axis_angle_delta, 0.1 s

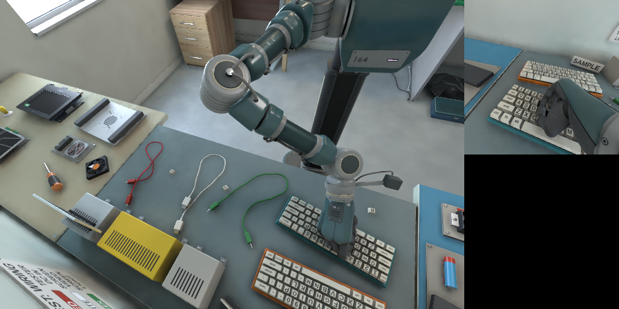R 545 -2 22, 20 42 -88, 94 -34 5, 0, tips 19 40 104, 19 54 107, 6 43 71, -10 40 63, -21 40 57. Base. Camera 727 -189 629, -55 -23 -80, -24 96 -12

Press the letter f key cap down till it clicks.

position: 0.0 0.0 -0.3; rotation: -0.88 0.37 -0.30 0.2; thumb: -0.2 -0.4 0.5; index: 0.0 0.3 0.1; middle: 0.0 0.0 0.2; ring: -0.1 0.1 0.2; little: 0.0 0.0 0.1
base: 0.0 0.0 0.0
